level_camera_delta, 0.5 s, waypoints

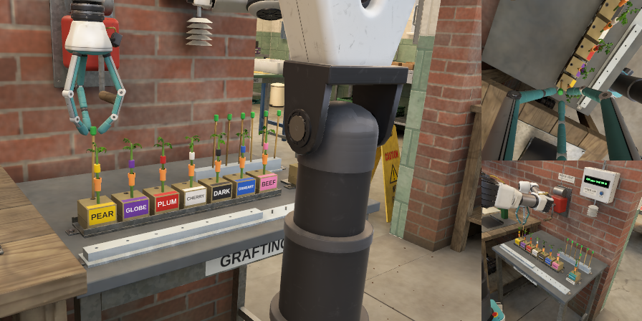R -285 197 901, 0 100 0, 60 0 -80, 25, tips 0 -20 199, 16 9 199, -16 9 199. Camera 401, 1 27 96, 100 -5 0

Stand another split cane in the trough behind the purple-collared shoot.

R539473556500500500504t500499500i503501501m498501500
